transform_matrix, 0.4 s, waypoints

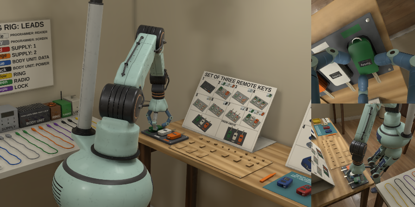R 344 494 21, 1 1 -100, 63 78 1, 42, tips 0 -31 134, 25 14 132, -23 13 131. Base. Camera -509 -1327 770, 40 87 -30, 91 -41 2
matrix: -0.778 0.628 0.006 0.344 0.628 0.778 0.008 0.494 0.000 0.010 -1.000 0.021; gripper: 0.042; thumb: 0.000 -0.031 0.134; index: 0.025 0.014 0.132; middle: -0.023 0.013 0.131
base: 0.000 0.000 0.000

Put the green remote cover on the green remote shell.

matrix: -0.778 0.628 0.005 0.343 0.628 0.778 0.007 0.492 0.000 0.009 -1.000 0.020; gripper: 0.023; thumb: 0.000 -0.027 0.132; index: 0.020 0.011 0.131; middle: -0.019 0.011 0.131
base: -0.001 -0.001 0.000
